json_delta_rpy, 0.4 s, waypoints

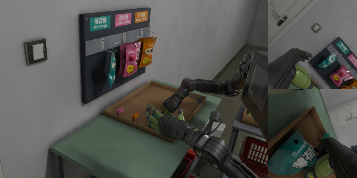R 413 -273 22, 37 -20 -90, 44 90 -2, 16, tips 14 21 124, 16 60 125, 6 44 72, -10 41 64, -22 39 57. L 457 129 290, 23 -97 2, -97 -23 -10, 96, tips 15 12 123, 21 -106 124, 4 -106 125, -13 -107 122, -28 -104 102. Base. Camera 524 874 699, 6 -91 -41, -99 -10 6

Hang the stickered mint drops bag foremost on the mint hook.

{"right": {"position": {"x": 0.0, "y": 0.0, "z": 36.0}, "rotation": {"roll": 0.4, "pitch": -0.3, "yaw": -0.5}, "grip": 0.14, "thumb": {"thumb_x": 0.8, "thumb_y": 1.4, "thumb_z": -0.2}, "index": {"index_x": 0.1, "index_y": -0.1, "index_z": -0.1}, "middle": {"middle_x": -0.1, "middle_y": 0.0, "middle_z": 0.6}, "ring": {"ring_x": -0.3, "ring_y": 0.4, "ring_z": -0.3}, "little": {"little_x": 0.1, "little_y": 0.0, "little_z": -0.1}}, "left": {"position": {"x": -0.2, "y": -0.1, "z": -0.2}, "rotation": {"roll": 0.0, "pitch": -0.1, "yaw": 0.0}}, "base": {"forward": -0.6, "left": -0.2, "turn_left": 0.0}}
